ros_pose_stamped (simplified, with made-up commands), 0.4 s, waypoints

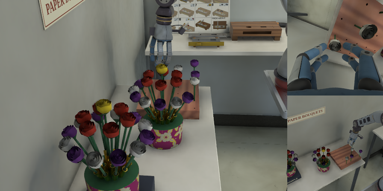R 823 -23 94, 13 5 -99, -39 92 0, 41, tips 18 -29 147, 18 28 146, -18 27 147, -18 -28 147. Camera 705 1178 575, 14 -87 -47, -99 -13 -5
pose: {position: {x: 0.8225, y: -0.0229, z: 0.0939}, orientation: {x: -0.200, y: 0.977, z: 0.014, w: 0.069}}
gripper: {position: 0.0405}
thumb: {thumb_x: 0.0180, thumb_y: -0.0286, thumb_z: 0.1469}
index: {index_x: 0.0184, index_y: 0.0280, index_z: 0.1462}
middle: {middle_x: -0.0184, middle_y: 0.0275, middle_z: 0.1466}
ring: {ring_x: -0.0184, ring_y: -0.0281, ring_z: 0.1467}

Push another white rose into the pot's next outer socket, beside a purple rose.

pose: {position: {x: 0.8227, y: -0.0232, z: 0.0917}, orientation: {x: -0.200, y: 0.977, z: 0.013, w: 0.069}}
gripper: {position: 0.0335}
thumb: {thumb_x: 0.0180, thumb_y: -0.0236, thumb_z: 0.1469}
index: {index_x: 0.0184, index_y: 0.0245, index_z: 0.1472}
middle: {middle_x: -0.0184, middle_y: 0.0235, middle_z: 0.1466}
ring: {ring_x: -0.0184, ring_y: -0.0236, ring_z: 0.1467}
